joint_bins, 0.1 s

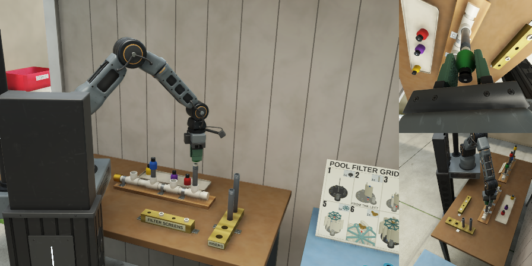R joints 68 35 102 0 43 -168, 232 -431 201, 0 0 -100, -99 -16 0, 31. Torso joints 590. Base. Camera -1204 -368 774, 95 -5 -31, -4 -100 3

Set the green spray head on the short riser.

128 129 128 128 127 128 74 128 128 128 128
